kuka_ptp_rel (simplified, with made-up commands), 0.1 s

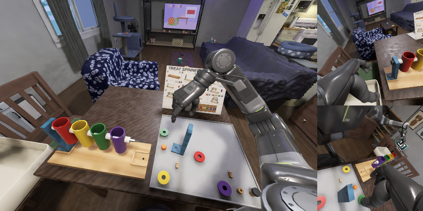R joints 59 56 -23 114 112 -102 -38, 362 -238 255, 0 0 -100, -8 100 0, 45, tips 15 6 125, 15 89 126, 6 43 75, -10 40 66, -21 39 60. L joints 72 72 -41 85 100 -79 3, 505 410 277, -8 -34 -94, -97 25 -1, 68, tips 15 -5 124, 24 -88 125, 6 -88 126, -10 -40 66, -21 -39 60. Torso joints 234. Base. Head -21 37. Camera 121 -31 578, 68 -29 -67, -36 -93 4

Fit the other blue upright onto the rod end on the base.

R: PTP_REL {A1 1.73, A2 0.52, A3 -2.29, A4 -0.89, A5 1.86, A6 -0.99, A7 -3.47}
L: PTP_REL {A1 0.26, A2 -0.03, A3 0.07, A4 -0.01, A5 -0.02, A6 -0.23, A7 0.09}
L: GRIP(68.6)
SET_torso({t1 -1.4})
